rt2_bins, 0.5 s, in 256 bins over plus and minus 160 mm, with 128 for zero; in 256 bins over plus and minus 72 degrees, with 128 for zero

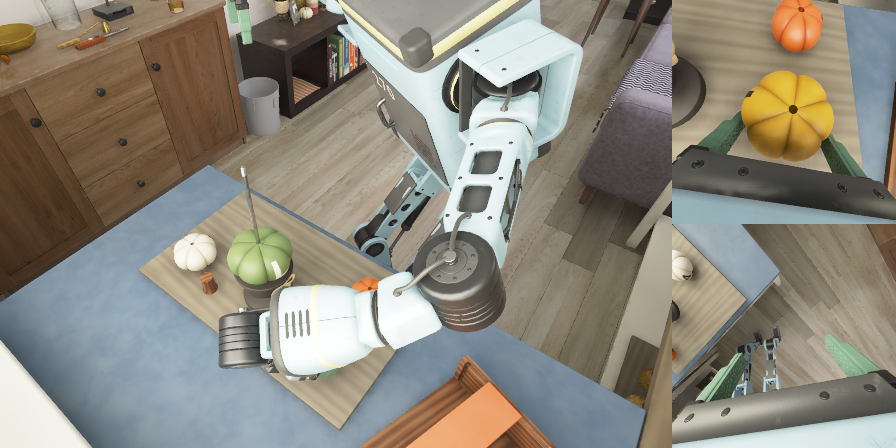R 362 -282 361, 1 -1 -100, 0 -100 1, 110. L 445 349 32, -52 -18 -83, -33 95 0, 99. Base. Camera 547 714 759, -26 -64 -73, -92 39 -1

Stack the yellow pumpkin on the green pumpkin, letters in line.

0 128 128 128 128 128 128 0 128 128 147 128 128 132 48 128 128 128
